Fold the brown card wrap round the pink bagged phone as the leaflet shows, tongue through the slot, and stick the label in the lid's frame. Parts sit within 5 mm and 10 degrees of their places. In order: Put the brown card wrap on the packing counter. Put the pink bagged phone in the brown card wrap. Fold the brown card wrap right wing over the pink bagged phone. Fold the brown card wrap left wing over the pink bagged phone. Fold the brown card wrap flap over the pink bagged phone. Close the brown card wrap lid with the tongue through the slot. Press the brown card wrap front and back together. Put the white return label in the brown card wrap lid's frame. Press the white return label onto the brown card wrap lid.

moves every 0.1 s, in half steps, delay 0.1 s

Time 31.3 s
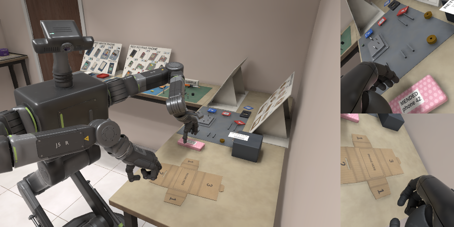C525 R481626399500600500595500533012t517528606i518566608m506543574r490540566l478539560e396568341 L523646498500600500446500416076t515499624i521408625m504408625r488407622l472407607e504585552

hold
L501510498498494500500
L503524495498488500500
L503530495500490500500
L500528498
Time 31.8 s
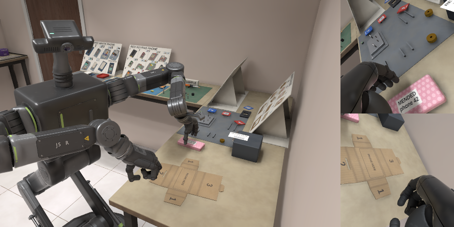C525 R480626399500600500595500533012t517528606i518566608m506543574r490540566l478539560e396568341 L524649497499600500450499413076t515499624i521408625m504408625r488407622l472407607e506585551

L498520500
L496512501
L498504499
hold
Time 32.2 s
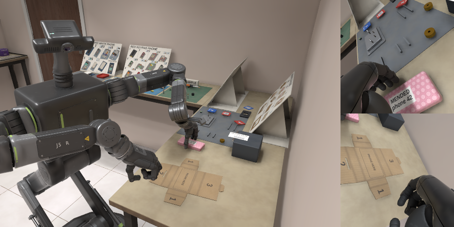C525 R481626399500600500595500533012t517528606i518566608m506543574r490540566l478539560e396568341 L524653497500600500451500413076t515499624i521408625m504408625r488407622l472407607e506586550

hold
hold
Lt500494500i500506500m500506500r500506500l501511502
Lt500489500i500511500m500511500r500511500l501516502
Lt500488500i500512500m500512500r500512500l500515501
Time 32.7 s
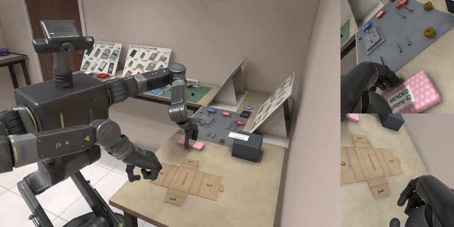C525 R481626399500600500595500533012t517528606i518566608m506543574r490540566l478539560e396568341 L524654497500600500451500413070t515496624i521412625m504411625r488411622l473413609e506586550

Lt500489500i500512500m500512500r500512500l500504500
Lt500490500i500505500m500505500r500506500l500503500
Lt500497500i500501500m500500499r500501500l500500499
Lt500486498i500505499m500501499r500501500l500501500
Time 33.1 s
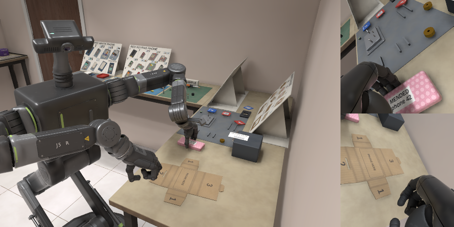C525 R481626399500600500595500533012t517528606i518566608m506543574r490540566l478539560e396568341 L524653497500600500451500413053t515489625i521421626m504421626r487421622l473423609e506586550

Lt501476496i500510499m500505499r500502500
Lt501474495i500513498m500507499
Lt501473495i500516498m500510499r500504499l500501500
Lm500510498l500503500
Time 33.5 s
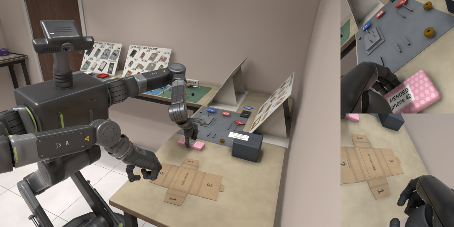C525 R481626399500600500595500533012t517528606i518566608m506543574r490540566l478539560e396568341 L524654497500600500451500413051t516486624i521421625m504421625r487420622l473424609e506586550

hold
hold
L496490499
L496478499500498500500
L496460499
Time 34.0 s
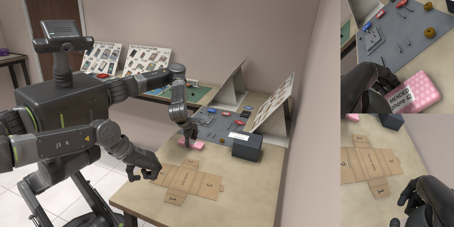C525 R481626399500600500595500533012t517528606i518566608m506543574r490540566l478539560e396568341 L524652497500600500451500413051t516487624i521421626m504421625r487421621l473426609e506586550

L498446499500502500500
L497434495500518500500t500473494r501503500
Re498500500 L494430485500534500500e489484513
L491440453500550498500e502472491
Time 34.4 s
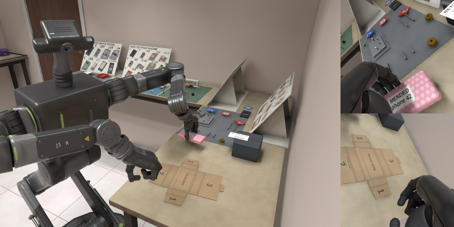C525 R480626399500600500595500533012t517528606i518566608m506543574r490540566l478539560e396568341 L524640496499600500442499419051t516487624i521421626m504421625r488420622l473426609e504584552

Re500496502 L488458421500560498500
L483482399502564500500
L481498392500564500500
L482508389500564500500e532470427
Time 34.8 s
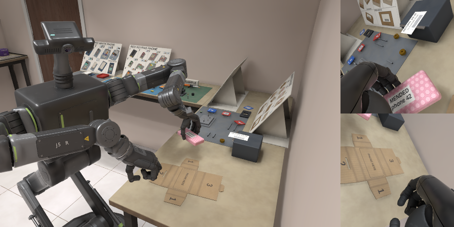C525 R480627398500600500595500533012t517528606i518566608m506543574r490540566l478539560e396568341 L521635478500600500413500450050t516486624i521421626m504421625r488420622l473426609e510577542

L480510390498564500500e527472430
L481510392498564500500e523482431
L481510392498564500500t499473494e519490434
L483510391498564500500e516490437
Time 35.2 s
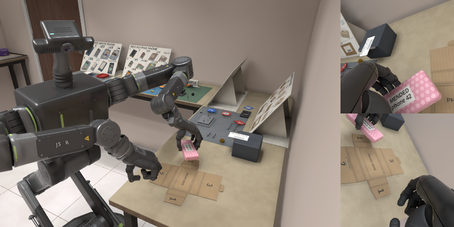C525 R480626399500600500595500533012t517528606i518566608m506543574r490540566l478539560e396567342 L518638456500600501400500493050t516486624i521421626m504421625r488420622l472426609e515573528

L483510393498562500500e513492440
L485508409498554499500
L488504433498540499500
L491498463498522500500
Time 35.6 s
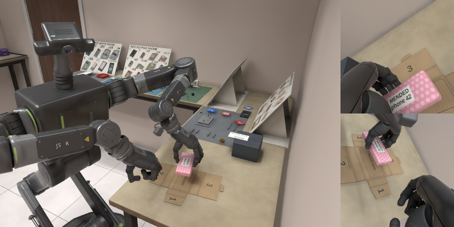C525 R481626398500600500595500533012t517528606i518566608m506543574r490540566l478539560e396568341 L515640437500600501405500530051t515487624i521422626m504421625r488420622l473426609e517572517

L497498486498508500500
hold
hold
hold
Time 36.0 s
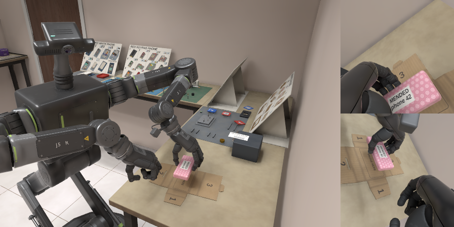C525 R480626398500600500595500533012t517528606i518566608m506543574r490540566l478539560e396568341 L515640436500600500406500534051t515487624i521422626m504421625r488420622l472426609e517572516

hold
hold
L499498502
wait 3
L497512503497502497500
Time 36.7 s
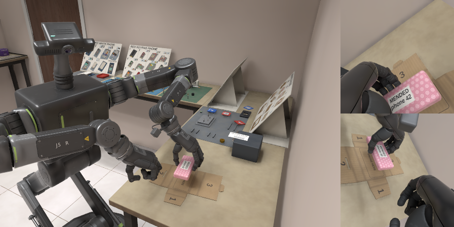C525 R480626398500600500595500533012t517528606i518566608m506543574r490540566l478539560e396568341 L515640436500600500406500533051t515487624i521422626m504421625r488420622l472426609e517572517

L495526505492502494500
L494540508490502492500
L494544508491502490500
L493540506494502493500
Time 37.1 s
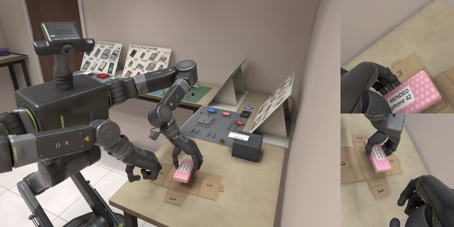C525 R480626398500600500595500533012t517528606i518566608m506543574r490540566l478539560e396568341 L515646437504600495406505535051t515487624i521422626m504421625r488420622l473426609e519577518

L497528503e503514495
L498518500e500508492
L498512500e501504496
L498506500t501473495i499515497m501508498r500504499
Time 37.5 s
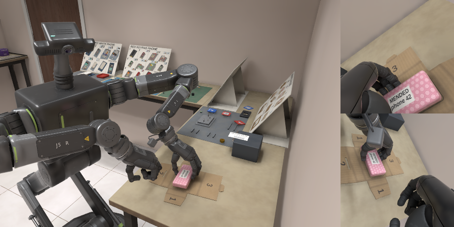C525 R480626398500600500595500533012t517528606i518566608m506543574r490540566l478539560e396567341 L515652437506600494407508535051t515487624i521422626m504421625r488420622l473426609e519579517

hold
hold
hold
hold
R497496503
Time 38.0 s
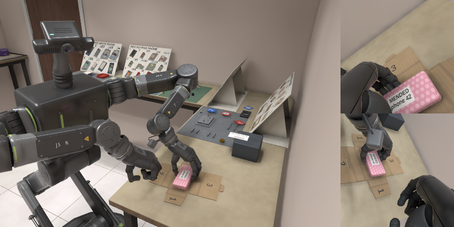C525 R480627398500600500595500533012t517528606i518566608m506543574r490540566l478539560e396568341 L515653437506600494407508535051t515487624i521422625m504421625r488420621l473426609e519579517

R497494503
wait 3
Lt501483498i500509499m500505499r500502500
Lt500497500i500502500m500501500r500501500
Lt500501500i500499500m500499500r500499500l500499500
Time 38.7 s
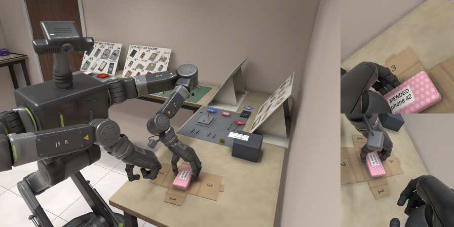C525 R480626399500600500595500533012t517528606i518566608m506543574r490540566l478539560e396567342 L515653437506600494407508535051t515487624i521421626m504421625r488420621l473426609e519579517

Lt500501500i500498500m500498500r500498500l500498500
Lt500501500i500498500m500498500r500498500l500497500
R496498501 Lt500502500i500498500m500498500r500497500l500496500
Lt500505500i500496500m500496500r500495500l500493500
